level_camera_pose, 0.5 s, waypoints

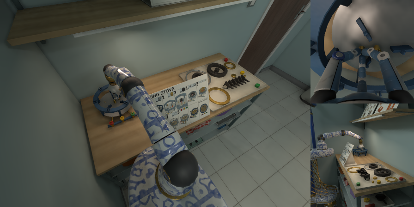R -279 749 651, -4 100 6, -92 -1 -40, 5, tips 0 -12 146, 8 3 145, -10 6 147. Base. Camera 1599, 0 79 61, 100 0 0
R430687413496600506408499460005t500500500i500500500m500500500 B500500500

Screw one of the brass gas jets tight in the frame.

R430688413496600506423493563014t500499501i510509506m500500501
